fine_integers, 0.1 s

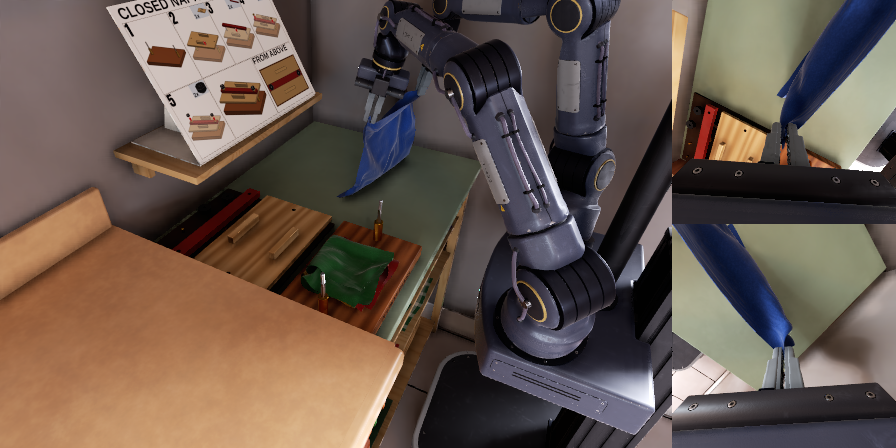R 473 -336 244, 23 -7 -97, 74 -63 22, 2. L 524 -119 243, 24 -1 -97, -93 -29 -22, 7. Base. Camera 161 797 680, 35 -71 -61, -89 -45 1
47308,-33572,24369,26835,12607,2663,208,52437,-11855,24253,-24029,17831,-2934,733,0,0,0

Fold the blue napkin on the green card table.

50693,-34262,27790,25413,14083,3316,0,52123,-11666,27732,-24535,16442,-3768,490,-1,-4,-1
